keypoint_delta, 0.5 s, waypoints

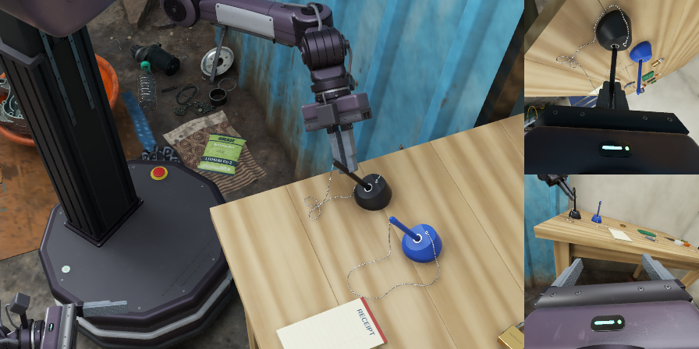R -294 1184 600, 99 7 12, 14 -34 -93, 110. L 92 1118 877, 18 66 -73, 86 -46 -20, 9. Camera 1223, -4 79 61, 100 5 0

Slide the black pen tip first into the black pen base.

R500500500500500500500500500 L511520504493503502508495498
